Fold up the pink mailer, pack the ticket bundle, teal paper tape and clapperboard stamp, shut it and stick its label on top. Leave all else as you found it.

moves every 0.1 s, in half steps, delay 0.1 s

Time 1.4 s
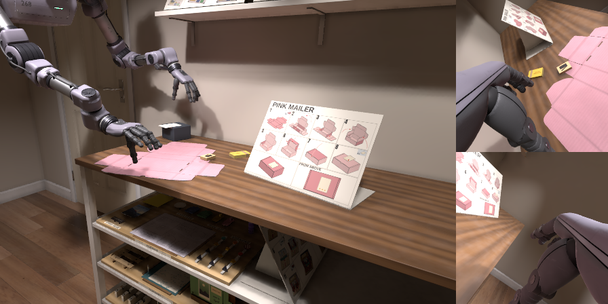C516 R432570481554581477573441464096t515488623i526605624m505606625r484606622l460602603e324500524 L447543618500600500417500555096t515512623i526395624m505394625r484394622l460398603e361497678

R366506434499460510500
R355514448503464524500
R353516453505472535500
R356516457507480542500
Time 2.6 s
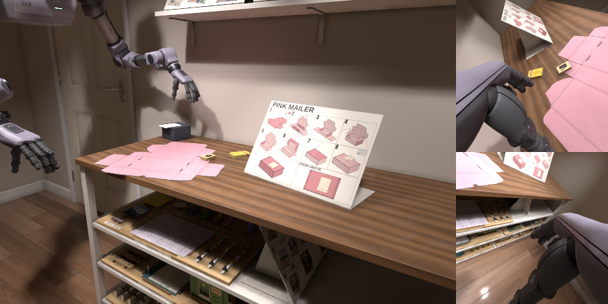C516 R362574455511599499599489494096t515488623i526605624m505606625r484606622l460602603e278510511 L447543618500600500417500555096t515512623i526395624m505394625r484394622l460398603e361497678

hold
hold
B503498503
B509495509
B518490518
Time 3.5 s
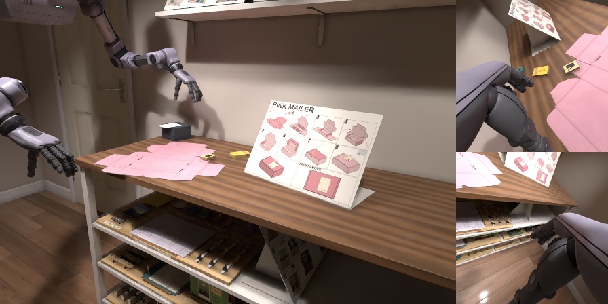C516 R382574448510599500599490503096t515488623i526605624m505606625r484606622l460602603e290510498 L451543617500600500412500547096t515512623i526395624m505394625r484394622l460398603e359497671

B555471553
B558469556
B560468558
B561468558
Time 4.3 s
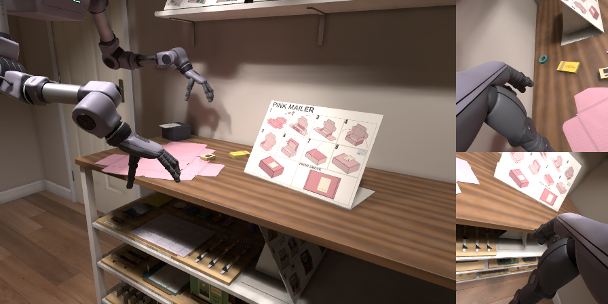C516 R455573436510599503593490535096t515488623i526605624m505606625r484606622l460602603e352510454 L466543619500600500401500517096t515512623i526395624m505394625r484394622l460398603e362497641

B536481535
B527485527
B517490518
B508495509
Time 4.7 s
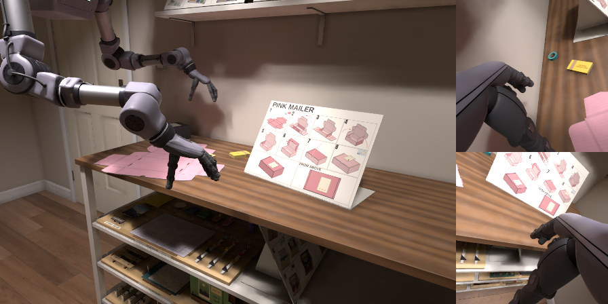C516 R477573437509599504589490544096t515488623i526605624m505606625r484606622l460602603e375510445 L470543620500600500400500507096t515512623i526395624m505394625r484394622l460398603e365497631

hold
hold
hold
hold
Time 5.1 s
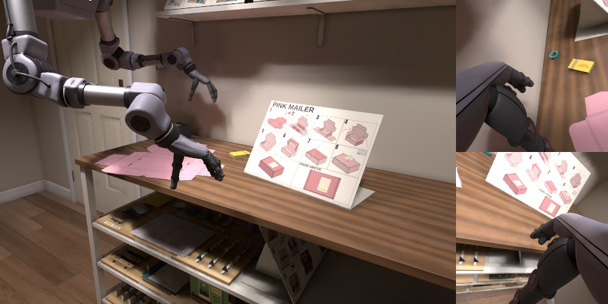C516 R479574438509599504589490545096t515488623i526605624m505606625r484606622l460602603e378510444 L470543621500600500400500506096t515512623i526395624m505394625r484394622l460398603e365497630

hold
L508528456500514500500t500499500i500501500m500501500r500501500
L517558411500530500500t500496501i500504501m500504500r500504500l501503502
L521572385500536500500t500493501i499507501m500508500r501507500l501505503
L519568392500536500500t500491501i499509501m500510500r501510500l502507504
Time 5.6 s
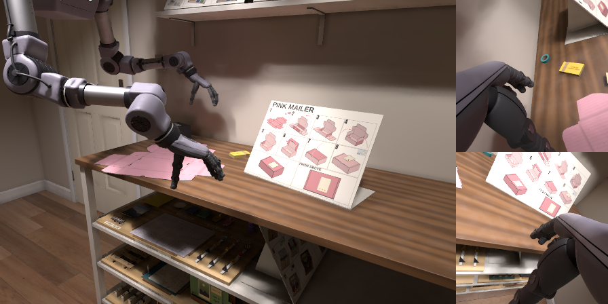C516 R479573437509599504589490545096t515488623i526605624m505606625r484606622l460602603e378510444 L473551608500600500402500520096t515509624i526397625m505396625r484397622l461400604e369508611

L518568394500536500500t500490500i499510500m500510500r501510500l502508504
L519568392500536500500t500489500i499510500m500510500r501511500l502509503
L520568395500536500500t500493500i500505500m500506500r500505500l502508502
L521568393500536500500t500490500i500504500m500504500r501506500
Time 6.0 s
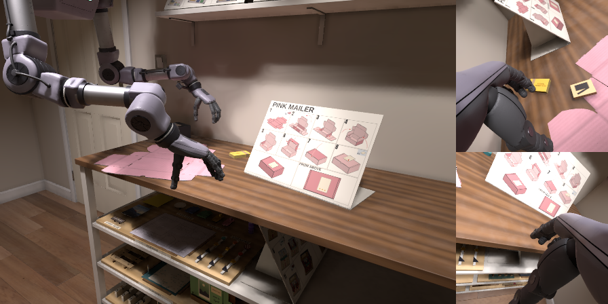C516 R479574438509599504589490545096t515488623i526605624m505606625r484606622l460602603e378510444 L477566585500600500411500545072t515497624i524410626m505409625r485410622l463412609e378514588

L520566395501534498500t500498500i500500499m500501500r500501500l500499499
L518562403501532498500t500498500i500503500m500504500r500504500l500498499
L509538440500520500500t500491500i500504500r500502500
L504512480t501480498i499510500m500506499
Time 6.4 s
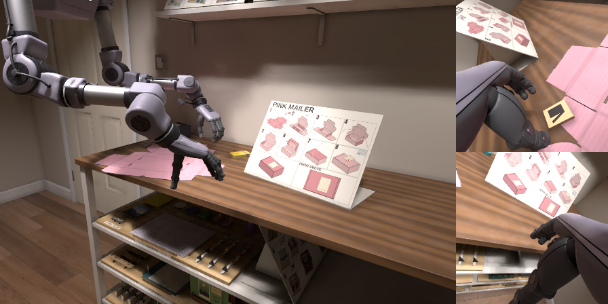C516 R479573438509599504589490545096t515488623i526605624m505606625r484606622l460602603e378510444 L480579566500600500423500564065t515492624i524412625m505412625r486412622l464417611e386513576

L499500502t500501500i500501500m500501500
Lt500509500
hold
hold
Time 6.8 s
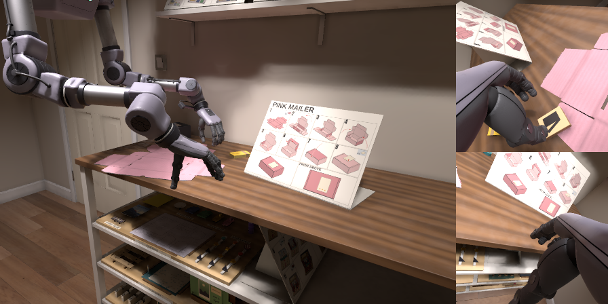C516 R479574438509599504589490545096t515488623i526605624m505606625r484606622l460602603e378510444 L481581563500600500425500566056t515487624i524416625m505415625r486414622l465418611e387513574

hold
L499500502
hold
hold
hold
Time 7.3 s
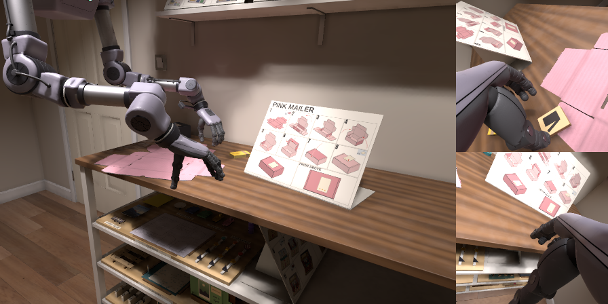C516 R479574438509599504589490545096t515488623i526605624m505606625r484606622l460602603e378510444 L481581563500600500425500566062t515492624i524415625m505415625r486414622l465418611e387513575

L498526499498502499500
L494552498498504499500
L494554498
L496544499500502500500
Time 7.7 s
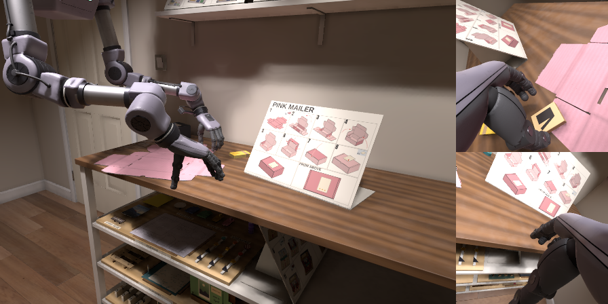C516 R479574438509599504589490545096t515488623i526605624m505606625r484606622l460602603e378510444 L480588563500600499426500568062t515492624i524415625m505415625r486414622l465418611e388513575

L500536500
L500532500
L500520500
hold
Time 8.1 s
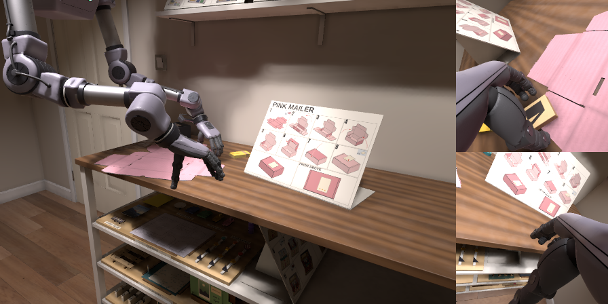C516 R479573438509599504589490545096t515488623i526605624m505606625r484606622l460602603e378510444 L480595563500600500427500568062t515492624i524415625m505415625r486414622l465418611e392512575

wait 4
L501500498
hold
L501500498
hold
hold
Lt500495500i500503500m500503500r500503500
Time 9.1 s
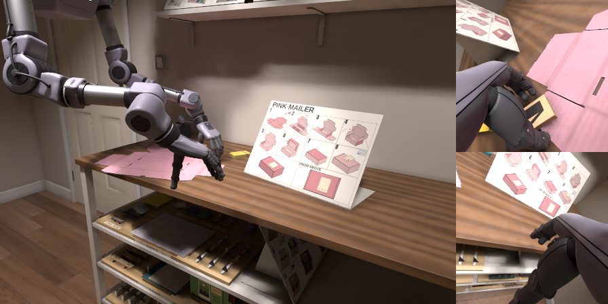C516 R479574438509599504589490545096t515488623i526605624m505606625r484606622l460602603e378510444 L480595563500600500427500568062t515492624i524415625m505415625r486414622l465418611e392512575

Lt500494500i500505500m500505500r500505500l500498498
Lm500505500
Lt500495500i500505500m500505500r500505500
Lt500496500i500505500m500505500r500505500l500502499
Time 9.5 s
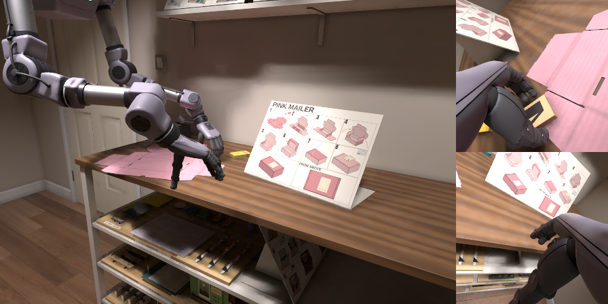C516 R479574438509599504589490545096t515488623i526605624m505606625r484606622l460602603e378510444 L480595563500600500427500568052t515486624i524420625m505420625r486419622l464417609e392512575

Lt500496500i500505500m500505500r500505500l501505500
Lt500496500i500505500m500505500r500505500l501506500
Li500505500m500505500r500505500l501506500
Lt500497500i500505500m500505500r500505500l501506500
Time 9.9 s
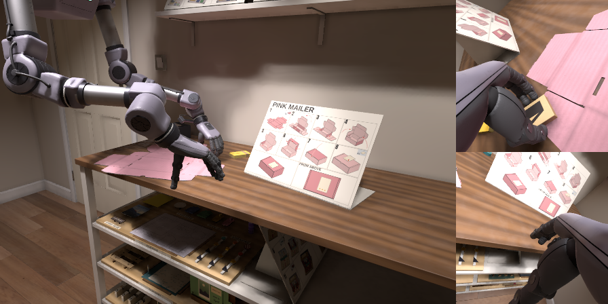C516 R479574438509599504589490545096t515488623i526605624m505606625r484606622l460602603e378510444 L480595563500600500427500568040t515482624i523426625m505426625r487425622l465422609e392512575

Lt500497500i500505500m500505500r500505500l501506500
Lt499500500i500501500m500501500r501506500l501506500
Lt500495499i500502499l501506500
Lt500489498i500504499m500501499r500501500
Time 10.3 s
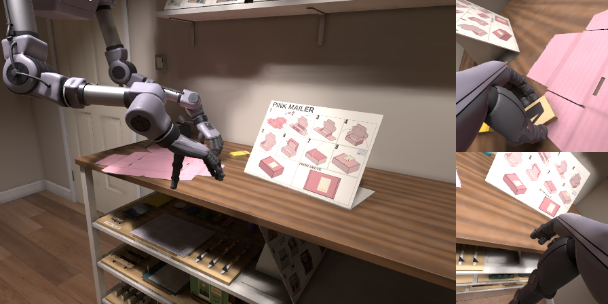C516 R479573438509599504589490545096t515488623i526605624m505606625r484606622l460602603e378510444 L480595563500600500427500568038t515482625i523429626m505429626r487431622l467430609e392512575

Lt501486498i500506499m500503499r500502499
hold
Lt501487498i499508499m500504499l500502500
hold
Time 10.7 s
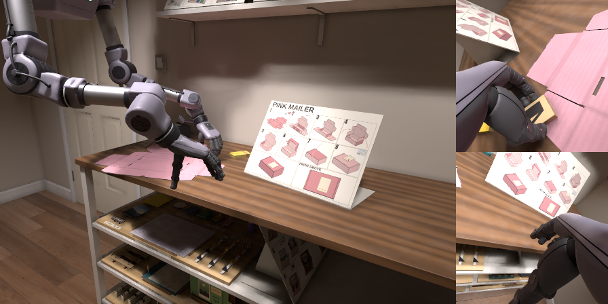C516 R479574438509599504589490545096t515488623i526605624m505606625r484606622l460602603e378510444 L480595563500600500427500568036t516480624i523429626m505429625r487431622l468433609e392512575

Lr500502500
hold
L504486499500502500500
L511460497500506500500
L534456494500518500500
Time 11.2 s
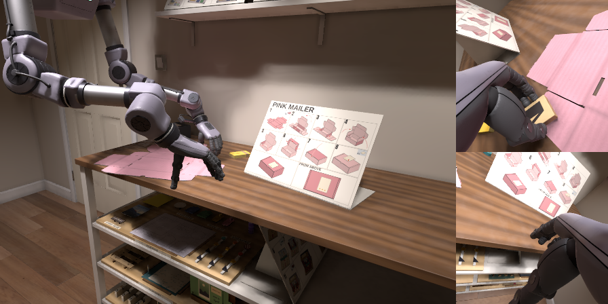C516 R479574438509599504589490545096t515488623i526605624m505606625r484606622l460602603e378510444 L480594563500600500427500568035t516480624i523429626m505429625r487431622l468434609e392512575

L564478492500536500500
L577500492500540500500
L563516494500532500500
L534530494500520500500
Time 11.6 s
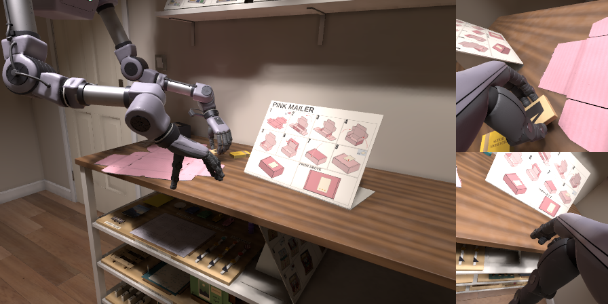C516 R479573438510599504589490545096t515488623i526605624m505606625r484606622l460602603e378510444 L492589561500600500443500582035t515480624i523429626m505429625r487431622l468434609e408506576

L511536497
L500528500
L497514501
hold
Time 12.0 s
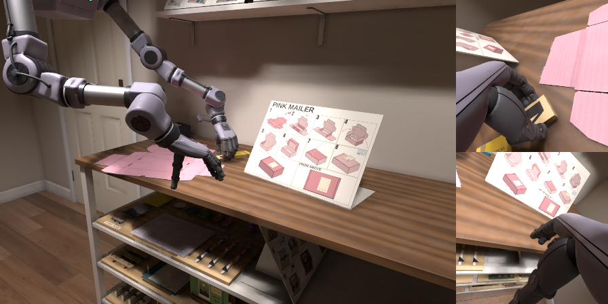C516 R479573438510599504589490545096t515488623i526605624m505606625r484606622l460602603e378510444 L496596560500600500451500587035t515480624i523429626m505429625r487431622l468434609e425496576

hold
Lt500490498i500505498m500503499
Lt500497500i500502500m500501500r500501500
Lt500501500i500499500m500499500r500499500
